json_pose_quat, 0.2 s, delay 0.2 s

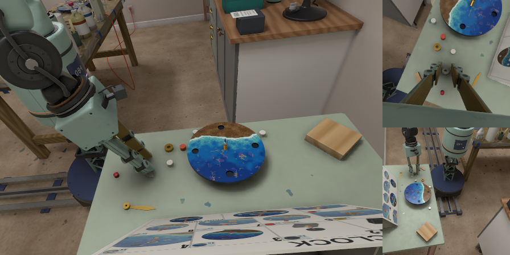R 466 -481 34, 29 8 -95, 25 -97 0, 33. Camera 631 -840 493, -5 71 -70, 99 -3 -11
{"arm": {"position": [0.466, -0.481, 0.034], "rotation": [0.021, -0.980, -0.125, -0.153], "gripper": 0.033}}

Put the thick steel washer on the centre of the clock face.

{"arm": {"position": [0.466, -0.482, 0.037], "gripper": 0.019}}
